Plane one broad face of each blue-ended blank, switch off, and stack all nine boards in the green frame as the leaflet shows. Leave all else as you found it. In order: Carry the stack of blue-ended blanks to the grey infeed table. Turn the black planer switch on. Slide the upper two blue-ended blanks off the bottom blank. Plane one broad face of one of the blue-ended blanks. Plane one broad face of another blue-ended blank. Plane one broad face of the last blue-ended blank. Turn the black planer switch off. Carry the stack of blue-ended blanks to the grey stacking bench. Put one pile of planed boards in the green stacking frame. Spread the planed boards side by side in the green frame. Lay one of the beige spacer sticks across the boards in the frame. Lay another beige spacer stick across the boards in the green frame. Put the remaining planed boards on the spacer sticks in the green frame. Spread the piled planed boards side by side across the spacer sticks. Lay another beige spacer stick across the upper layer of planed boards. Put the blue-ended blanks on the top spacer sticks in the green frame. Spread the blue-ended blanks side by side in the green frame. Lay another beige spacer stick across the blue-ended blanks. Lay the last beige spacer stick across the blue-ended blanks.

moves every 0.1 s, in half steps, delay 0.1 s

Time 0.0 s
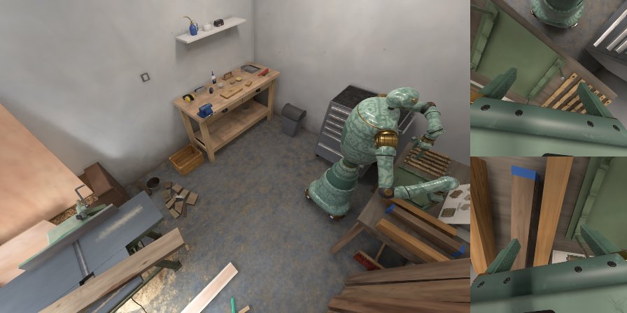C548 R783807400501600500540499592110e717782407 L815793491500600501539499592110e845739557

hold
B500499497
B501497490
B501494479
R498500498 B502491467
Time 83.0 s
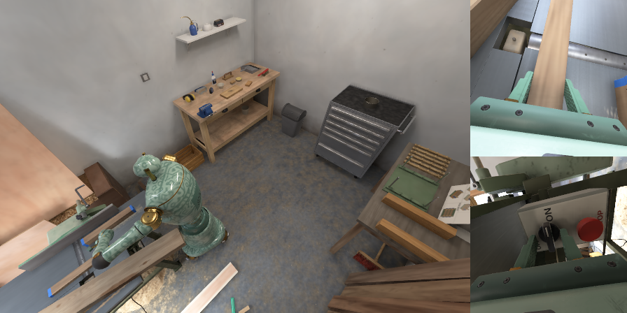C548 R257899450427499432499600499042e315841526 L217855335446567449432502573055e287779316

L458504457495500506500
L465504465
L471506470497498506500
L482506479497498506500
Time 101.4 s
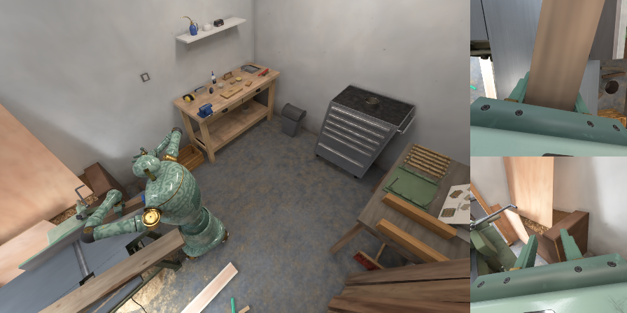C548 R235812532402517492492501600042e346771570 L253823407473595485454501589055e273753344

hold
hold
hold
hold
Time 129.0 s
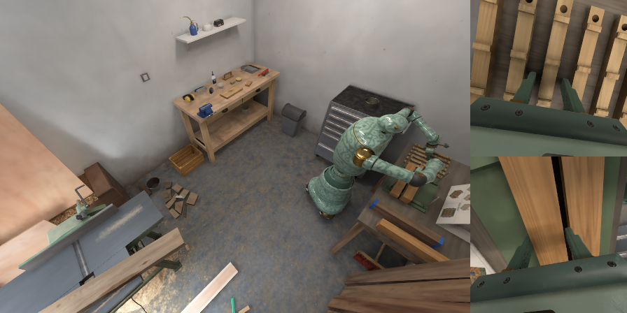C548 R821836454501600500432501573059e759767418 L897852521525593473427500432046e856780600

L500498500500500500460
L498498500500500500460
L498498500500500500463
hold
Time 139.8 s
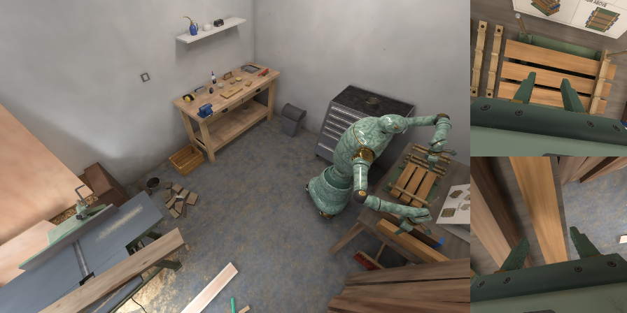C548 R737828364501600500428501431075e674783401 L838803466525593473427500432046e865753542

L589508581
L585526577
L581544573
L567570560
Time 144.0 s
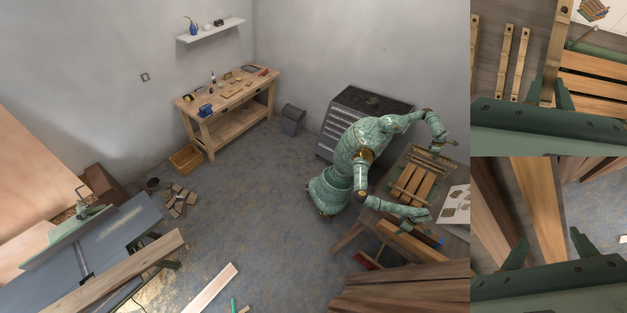C548 R737827364501600500428500431075e674783401 L858807487525593473427500432023e868765572

L439494447
L456504460
L476504480498500500500
hold
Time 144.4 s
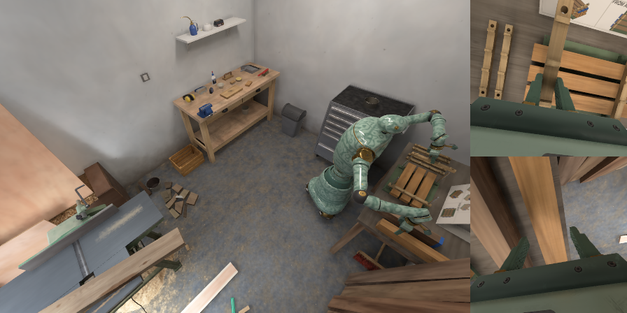C548 R737828364501600500428500431075e674783401 L848806477525593474427501432023e868759557

hold
L500498500
hold
R507504491 L500506500
R518512480 L500516500
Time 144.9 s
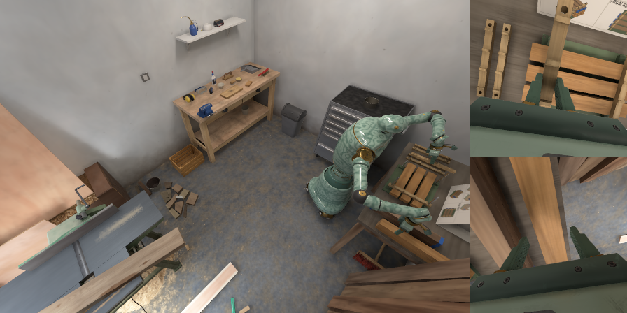C548 R737828364501600500428500431075e674783401 L847806476525593473427500432023e868759556

R537526463 L500524500
R550540448 L500528500
R557550439 L500540500
R557556441 L500554500
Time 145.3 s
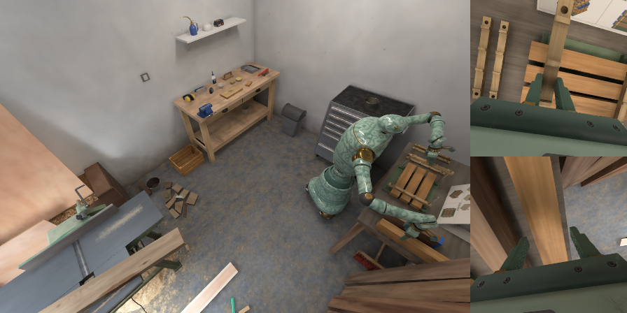C548 R745834355500600501428501431075e684786398 L847812476525593473427500432023e868762555

R550558450 L498566500
R539556461 L498572502
R524544476 L498572502
R513532485 L500570502
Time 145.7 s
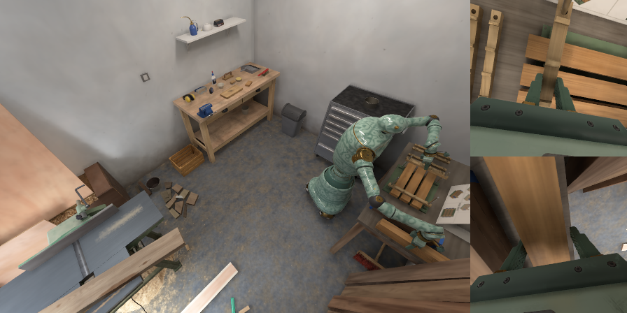C548 R754846346500600501428501431075e701792396 L847826476525593473427500432023e870769554

R507520491 L498556500
R504512496 L498540500
L500524500
L500516502
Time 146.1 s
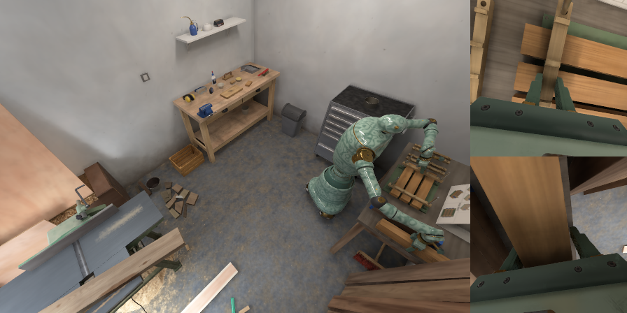C548 R756850344501600500428501431075e705794397 L847837476525593473427500432023e870777554

hold
R500500500
L498502500502500502500
R500500500500500500460
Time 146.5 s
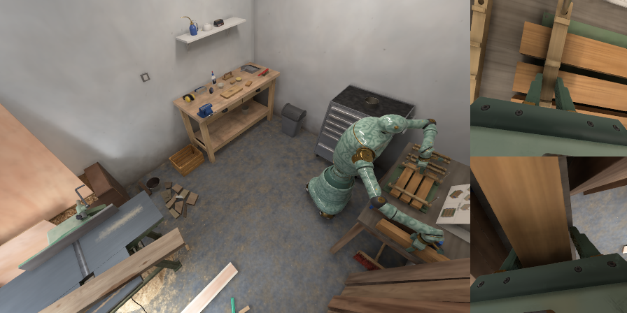C548 R756850344501600500428501431075e706794397 L847838476526593473427500432023e870778554

R500498500500500500460
R500498502500500500460
R498498500500500500490
R498498500500500500490
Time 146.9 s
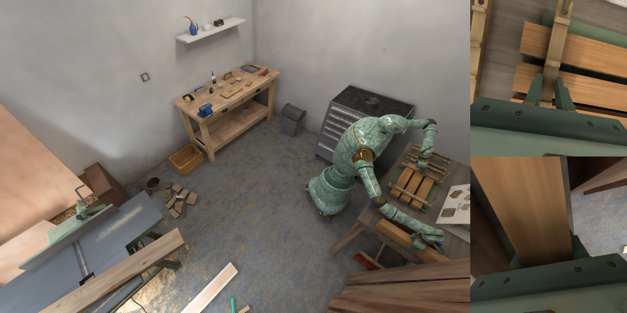C548 R756850344501600500428501431055e706794397 L847838476526593473427501432023e870778554

R500498500500500500490
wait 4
R498478502 L500502502502500502523
R497454506
R491418513
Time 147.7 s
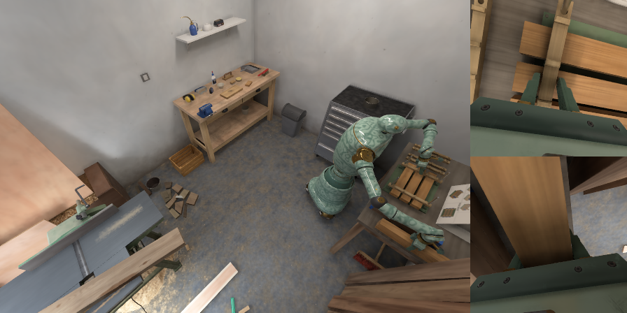C548 R756848344500600500427501431055e705794397 L847839476526593473427501432045e870778554

R484386521 L498494504
R479378534498504498500 L498478502
R480388544498508498500e450448498 L498458500498500498500
R485410556500518498500e450454502 L498430500
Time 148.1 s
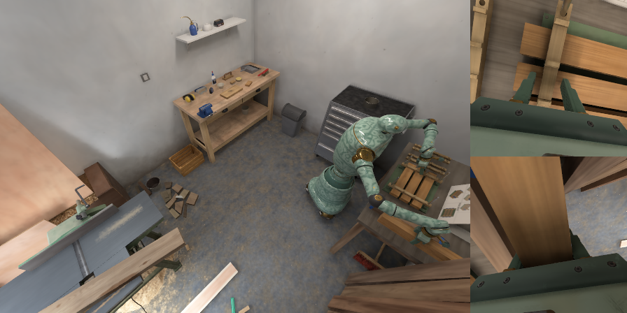C548 R752827351500600500425500434055e695784396 L847835476526593473427501432046e870776554

R487422563500530498500e454456504 L498406502
R488430575500536500500e453462508 L500392504
R489432583500538500500e455462510 L505392506
R496434591500536500500e465462509 L515406517
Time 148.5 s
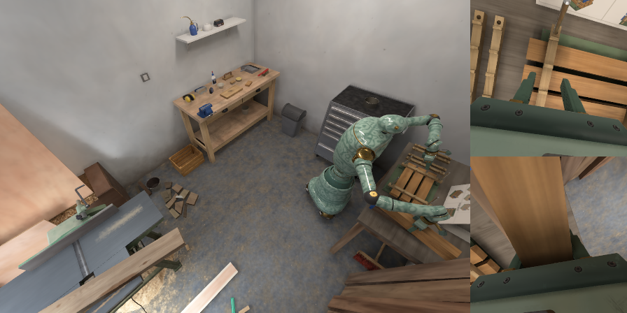C548 R749815363500600499413500451055e688778396 L847817476526593473427500432046e869767555

R502436594502536500500e475464508 L531424529
R514446597502534500500e490464505 L552458548
R528456596500534500500e502466502 L568490562
R542470595500534500500e522470496 L574518570
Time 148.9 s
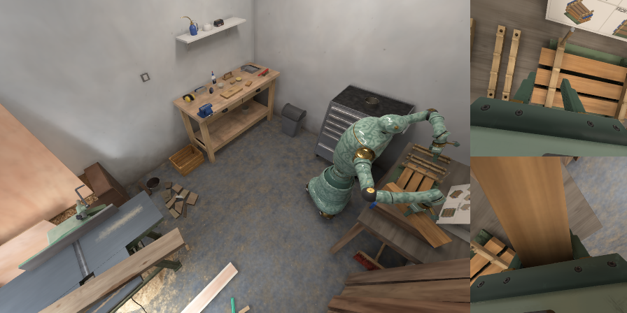C548 R750805382500600499403500477055e682771398 L855804483526593473427500432046e868761564

R554480594502534500500e538472493 L576532570
R562488593502532500500e547470492 L576542568
R566490595500530498500e562470493 L574544566
R569492596500530498500e568470494 L570548566
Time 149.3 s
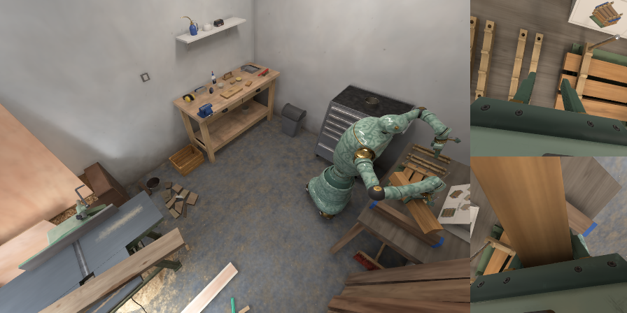C548 R763803403500600499400500506055e692764397 L873812498525593472427500432046e864771586

R569492596502528500500e578470497 L570550566502500500500
R569492596502528500500e583464503 L572550566
R569492596500528500500e591464510 L572550566
R569492596500530498500e592464516 L570550566
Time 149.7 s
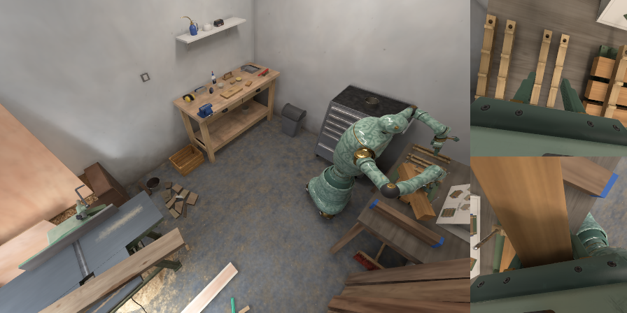C548 R775804419500600499403500526055e704760396 L886822510525593473427500432046e859775596

R568492594502530498500e594460524 L570548564
R568494594502530498500e593462530 L570548564
R570492594500530498500 L567546560
R569490596500530498500 L552536550
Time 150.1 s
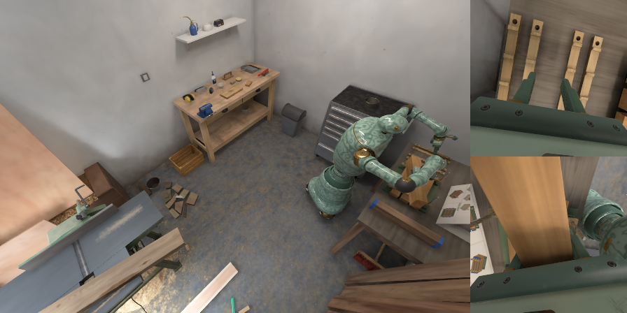C548 R789804438500600499412500547055e724753401 L901832523525593473427500432046e854777603

R567492597500528498500 L535526535
R568492594502528498500 L517512517
R566494591502528498500 L505502506
R553492574500524498500
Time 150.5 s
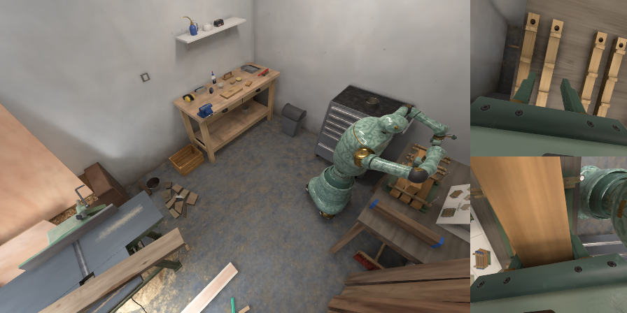C548 R803805458499600499424500565055e743746412 L908837529525593473427500432046e853777605

R535492553500516498500
R519490529
R507490509502502498500
hold
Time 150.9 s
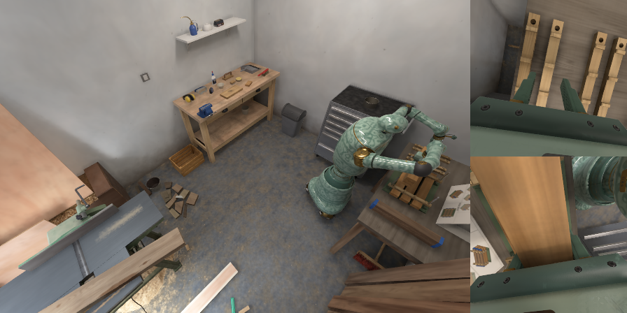C548 R809805467500600500431500573055e753744421 L908837529525593473427500432046e853777605

hold
hold
R498492502
hold
R496492502
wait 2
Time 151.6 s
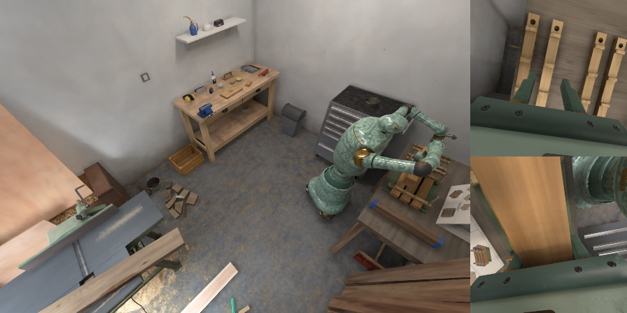C548 R809805467500600500431500573055e753744421 L908837529525593473427500432046e853777605

R498492500
L498498500
R498502500
R498518500
R498546500500500498500
R498574500
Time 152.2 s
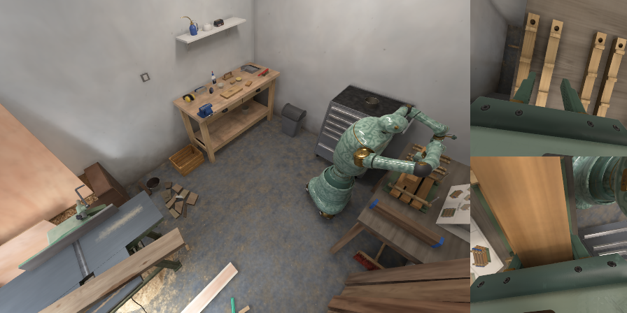C548 R809807467500600500431500573055e753745421 L908837529525593473427500432046e853777605

R498586500
R498580500
R496562500
R496542502
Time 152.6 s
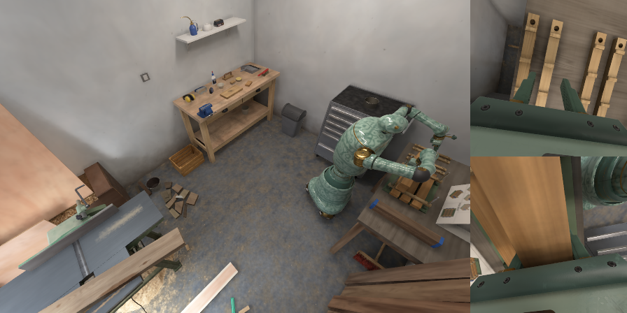C548 R810826466501600500431501573055e757758418 L908837529525593473427500432046e853777605

R498522502
R498510502
hold
R498496500
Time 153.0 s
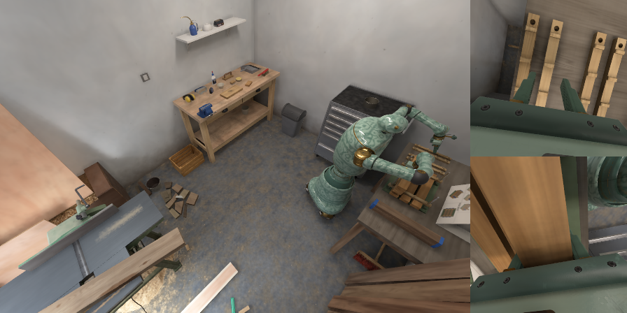C548 R809832467501600500431501573055e757761418 L908837529525593473427500432046e853777605

hold
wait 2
R498498502500500500510
R498498502500500500504
hold
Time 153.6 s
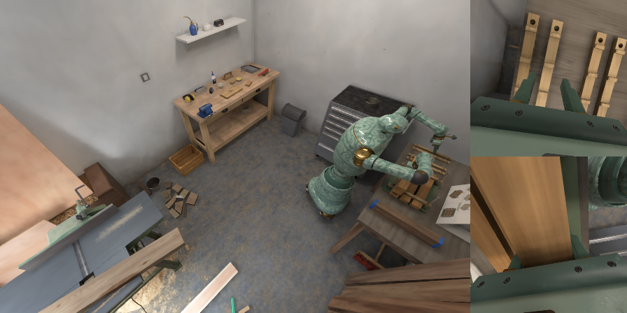C548 R809832467501600500431501573065e758761418 L908837529525593473427500432046e853777605

hold
R498494498
R498480498
R498470498
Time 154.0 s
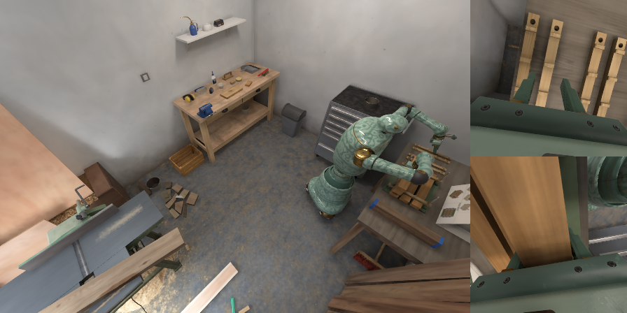C548 R809832466501600500431501573059e757760418 L908837529525593473427500432046e853777605

R498466500
R498474500
hold
R498496500
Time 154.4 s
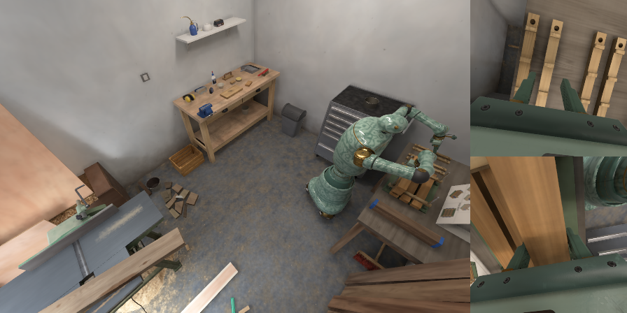C548 R809826466501600500431501573059e756757418 L908837529525593473427500432046e853777605

hold
R500498500500500500460
R500500500500500500460
R500500500500500500490
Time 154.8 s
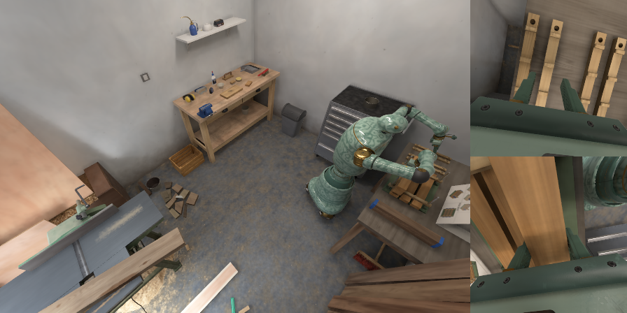C548 R809826466501600500431501573054e756757418 L908837529525593473427500432046e853777605

R500500500500500500490
R504496496500500500490
R509486489
R526484472
R550486450
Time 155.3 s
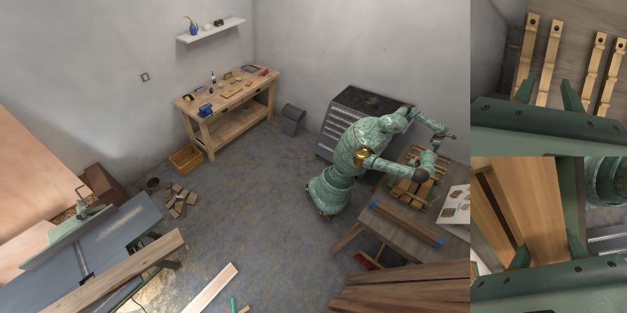C548 R811825465501600500431500573055e756757418 L908837529525593473427500432046e853777605

R555496443
R544510454
R524520476
R507528491
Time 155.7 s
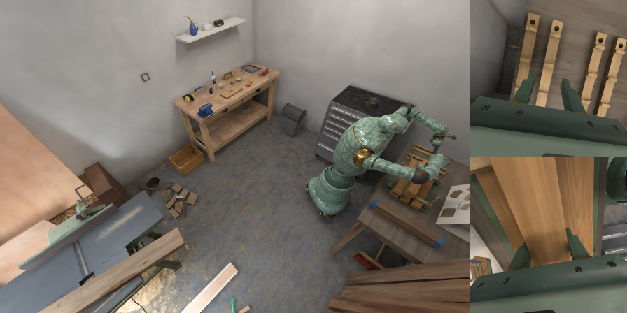C548 R821826455500600500431500573055e758762418 L908837529525593473427500432046e853777605

R500524500
R498516500
R498506502
hold
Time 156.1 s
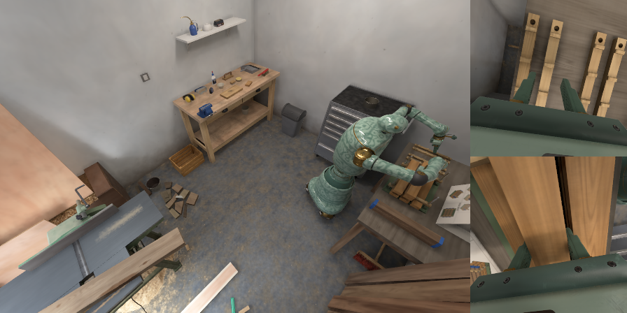C548 R821831454501600500431501573055e759764418 L908837529525593473427500432046e853777605

hold
hold
R500500500500500500510 L498514502500500502482
R500500500500500500504 L498532502
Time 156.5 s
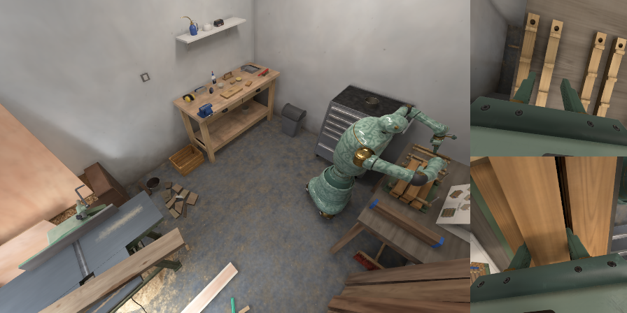C548 R821832454501600500431501573055e759765418 L908837529525593473427500432040e853777605

L498550502
R498498502 L498556500
R498486500 L498548502
R498474500 L498534502
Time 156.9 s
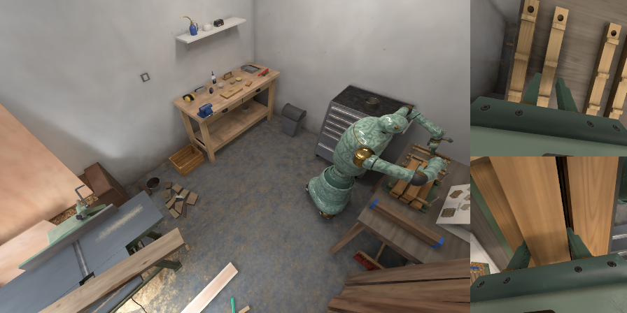C548 R821832454501600500431501573059e759765418 L907848530524593473427500432028e854778604

R498470500 L498520502
R498472502 L498512502
R498482500 L500504500
R498492500
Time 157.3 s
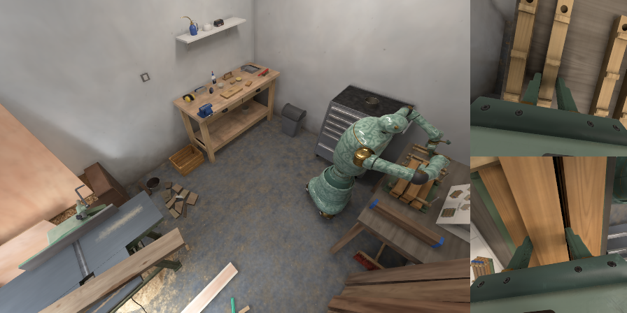C548 R821826454501600500431501573059e758762418 L907852530525593473427500432028e855779603

hold
L498498500500500500472
hold
hold
